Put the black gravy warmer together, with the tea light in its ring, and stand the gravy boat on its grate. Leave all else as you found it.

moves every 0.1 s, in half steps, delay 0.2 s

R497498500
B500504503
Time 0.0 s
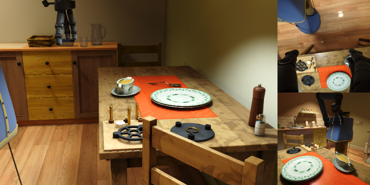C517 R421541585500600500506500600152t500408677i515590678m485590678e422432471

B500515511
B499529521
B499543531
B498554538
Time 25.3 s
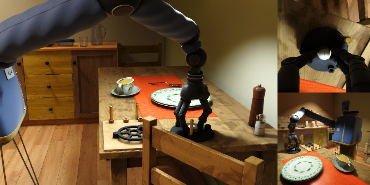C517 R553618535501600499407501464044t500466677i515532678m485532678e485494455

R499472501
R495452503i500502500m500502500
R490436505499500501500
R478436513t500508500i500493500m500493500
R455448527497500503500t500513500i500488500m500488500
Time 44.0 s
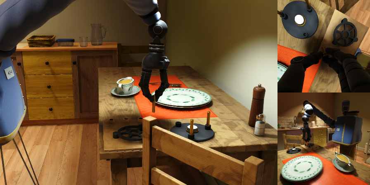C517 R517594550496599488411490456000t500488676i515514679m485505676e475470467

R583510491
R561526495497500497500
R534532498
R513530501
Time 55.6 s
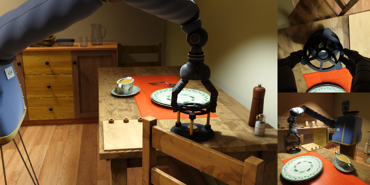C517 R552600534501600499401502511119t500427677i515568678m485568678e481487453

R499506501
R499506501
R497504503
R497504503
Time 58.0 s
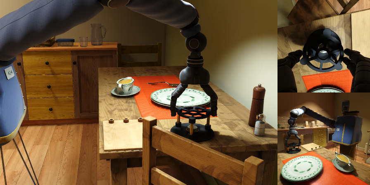C517 R552604534502600499401502511132t500421677i515576678m485575678e482489453

R499488501t500498500i500503500m500504500
R499470501
R497448503
R496432504i500501500
R489434515500502500500
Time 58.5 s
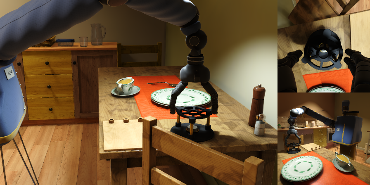C517 R552599534502600499401502511137t500419677i515579678m485579678e481487453

R478454537e497478527
R466476561499502501500t500509500i500493500m500493500e505486539
R455492586499502501500t500513500i500488500m500489500e507480555
R446500599i500488500m500489500e502470566
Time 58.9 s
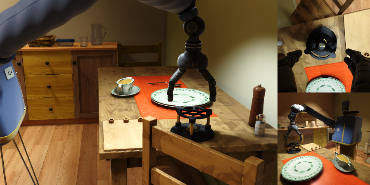C517 R548589541502600499401502512134t500421677i515578678m485578678e479481457

R442500604500502500500t500500501i500500501m500501500e505478566
R440498602500504500500t500502501i500497501m500497501e510494563
R442500601t500498500i500497500m500496500e515504562
R443500602501502501500t500502499i500498499m500497499e515506564
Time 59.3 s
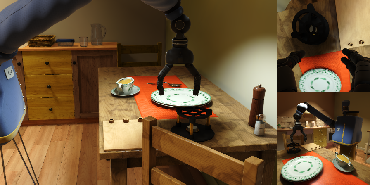C517 R538589559502600499401502514119t500429677i515570679m485571678e479476467

R442500604501502501500t500503499i500498499m500497499e514506569
R442500604t500507500i500497500m500497500e512506570
R442500604500502500500t500501500i500499500m500499500e511508574
R443500602t500503500i500496500m500496500e508508577
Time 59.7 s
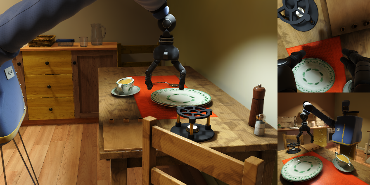C517 R527590580501600499401501516112t500432677i515566678m485566678e482476481

R445500604501502501500t500499500i500501500m500501500e506508578
R442500604501504501500m500501500e503508581
R442500604e502510582
R442502604e499512585
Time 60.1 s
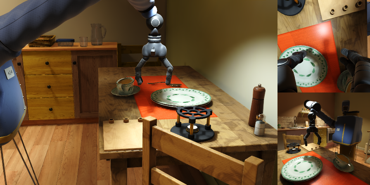C517 R513590604501600499402501518108t500434677i515565678m485565678e482476502

R442500604501502501500e495512587
R442500601
R443500602501502499500
R442502604501502499500e482510594
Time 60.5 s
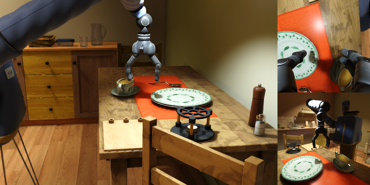C517 R501591625500600499402500519109t500433677i515565678m485565678e481478520

R441500605e463488598
R442500604500502500500e456486597
R442498604500504500500e461502597
R447506595e473522586
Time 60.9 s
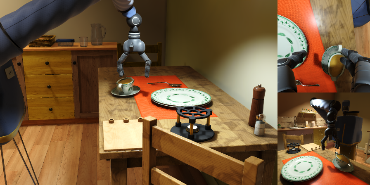C517 R491592644501600499402501521109t500433677i515565678m485565678e476477536

R456518579503502500500e481528572
R469530555e491530551
R483534528e502526528
R492528509e509524511
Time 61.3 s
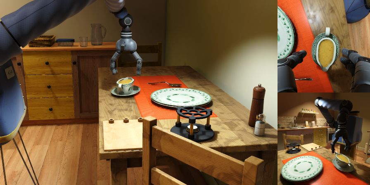C517 R481595662501600499403501523109t500433677i515565678m485565678e469479554

R497514500e509516502
R499502499
hold
hold
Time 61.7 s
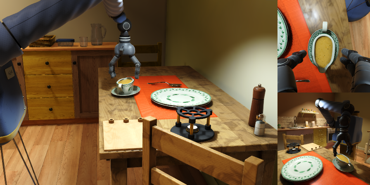C517 R480600665501600499403501523109t500433677i515565678m485565678e469483558

hold
hold
R500498497
hold
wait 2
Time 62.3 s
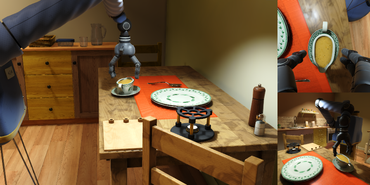C517 R480600665501600500403501523109t500433677i515565678m485565678e469483558

R499510501
R499524504
R499532504
R499530501
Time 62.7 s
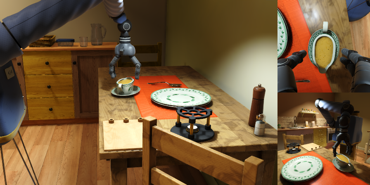C517 R480602665501600500403501523109t500433677i515565678m485565678e470485558

R499530499
R499530499
R497528500
R497524500
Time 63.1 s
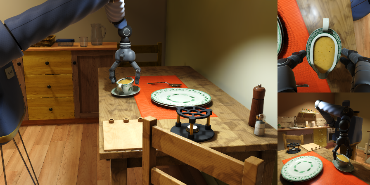C517 R480609665501600500403501523109t500433677i515565678m485565678e472489559

hold
R499502499
hold
Rt500505500i500496500m500495500
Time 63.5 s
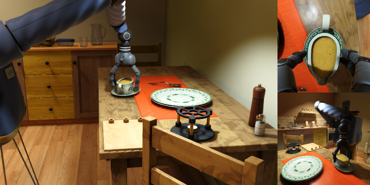C517 R480612665501600500403501523109t500433677i515565678m485565678e473491560

hold
Ri500496500m500495500
Ri500496500m500495500
Rt500501500i500496500m500495500
Rt500502500i500495500m500495500
Rt500503500i500495500m500495500
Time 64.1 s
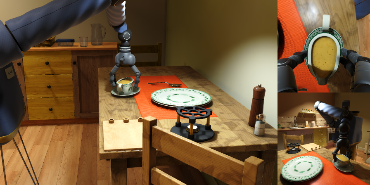C517 R480612665501600500403501523099t500438677i515560678m485559678e473491560

Rt500503500i500495500m500495500
Rt500503500i500495500m500495500
Rt500503500i500495500m500495500
Rt500503500i500495500m500495500
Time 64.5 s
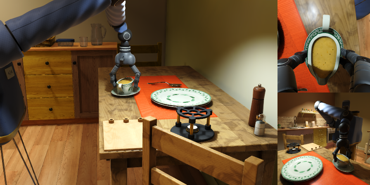C517 R480612665501600500403501523091t500441677i515555678m485553678e473491560

Rt500504500i500495500m500495500
Rt500504500i500495500m500495500
Rt500504500i500495500m500501500
Rt500499500i500495500m500501500
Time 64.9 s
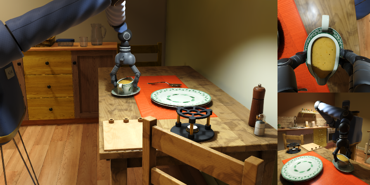C517 R480612665501600500403501523082t500445677i515549678m485549678e473491560

Rt500501500i500499500m500499500
Rt500509499i500494499m500492499
Rt500519498i500488498m500486498
Rt500524496i500483497m500482497
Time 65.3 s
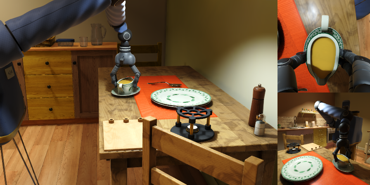C517 R480612665501600500403501523080t500445677i515547678m485549678e473491560

Rt500522497i500483497
Rt500523497i500481497m500480497
hold
hold
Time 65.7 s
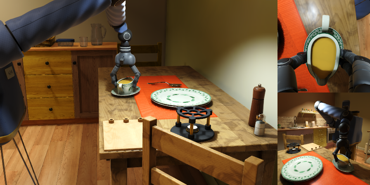C517 R480613665500600500403500523076t500448676i515546678m485547678e473491560

hold
hold
hold
hold
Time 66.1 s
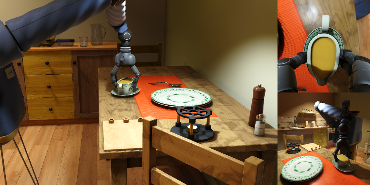C517 R480613665500600500403500523076t500448676i515546678m485547678e473491560

hold
hold
R499486499
R499476499
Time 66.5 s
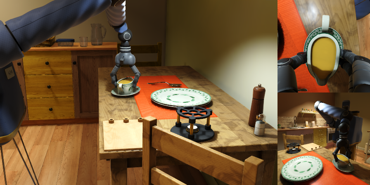C517 R480613665500600500403500523076t500448676i515546678m485547678e473491560

R499460501
R499450499e484470499
R500444494
R504450487
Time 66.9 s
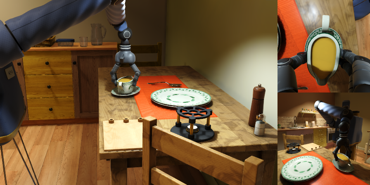C517 R480609665500600500403500523076t500448676i515546678m485547678e472489559

R511464475
R518476465499500501500
R523482453
R528484445
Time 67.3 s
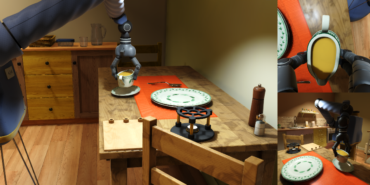C517 R482600662501600500403501523076t500448676i515546678m485547678e471483554

R535482434
R537482426
R540480420e518484432
R541480418e513482434
